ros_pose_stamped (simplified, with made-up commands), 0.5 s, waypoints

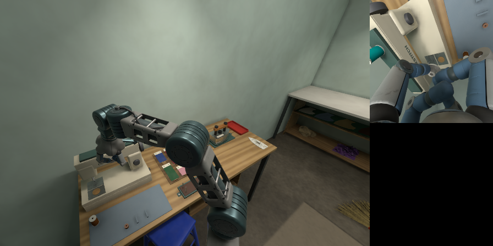R 596 199 318, 33 17 -93, -48 88 -1, 13, tips 0 -16 157, 21 0 124, 0 16 158, 23 0 98. Base. Camera 19 122 806, 75 -38 -54, -45 -89 0
pose: {position: {x: 0.5955, y: 0.1991, z: 0.3176}, orientation: {x: -0.243, y: 0.952, z: 0.041, w: 0.181}}
gripper: {position: 0.0125}
thumb: {thumb_x: 0.0000, thumb_y: -0.0157, thumb_z: 0.1574}
index: {index_x: 0.0209, index_y: 0.0000, index_z: 0.1242}
middle: {middle_x: 0.0000, middle_y: 0.0158, middle_z: 0.1578}
ring: {ring_x: 0.0234, ring_y: 0.0000, ring_z: 0.0980}
base: {forward: 0.0000, left: 0.0000, turn_left: 0.000}

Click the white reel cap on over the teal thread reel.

pose: {position: {x: 0.7096, y: 0.1545, z: 0.3526}, orientation: {x: -0.178, y: 0.966, z: 0.025, w: 0.188}}
gripper: {position: 0.0088}
thumb: {thumb_x: 0.0000, thumb_y: -0.0143, thumb_z: 0.1568}
index: {index_x: 0.0206, index_y: 0.0000, index_z: 0.1250}
middle: {middle_x: 0.0000, middle_y: 0.0135, middle_z: 0.1569}
ring: {ring_x: 0.0234, ring_y: 0.0000, ring_z: 0.0978}
